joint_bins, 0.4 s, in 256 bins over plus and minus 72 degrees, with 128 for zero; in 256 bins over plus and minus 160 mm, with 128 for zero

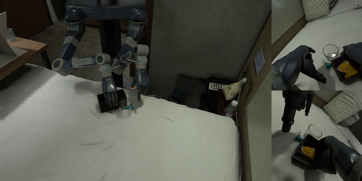R joints 9 64 -70 91 29 -83 52, 531 53 707, 7 2 -100, 96 28 7, 78, tips 15 2 125, 21 100 126, 4 90 126, -13 93 122, -27 96 107. L joints -36 51 48 107 -27 -100 -6, 536 182 761, 8 -25 -96, -95 -30 0, 72, tips 15 12 123, 15 -106 124, 6 -43 74, -10 -41 66, -21 -39 59. Torso joints 322. Base. Camera 1294 149 1481, -73 3 -68, 3 100 1

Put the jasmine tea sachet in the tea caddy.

128 128 128 128 128 128 128 167 127 128 128 128 128 128 128 128 128 128 124 128 128 128 128 126 124 130 127 131 131 129 123 128 114 126 128 144 125 128 128 128 128 128 128 128 128 128 128 128 128 128
